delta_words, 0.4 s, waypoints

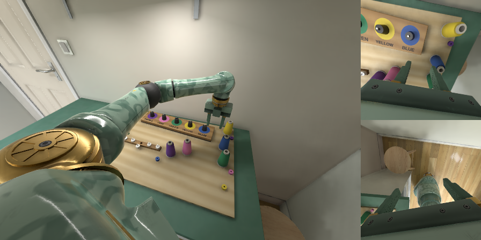R 446 325 -123, 0 100 -1, 3 -1 -100, 110. L 166 404 463, 0 100 0, 93 0 -38, 50. Base. Head 48 39. Camera 545, 0 63 78, 100 0 0

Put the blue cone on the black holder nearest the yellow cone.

R near 1 tipaway 0 L right 58 down 14 near 38 tipaway 0 B500500500 E499500
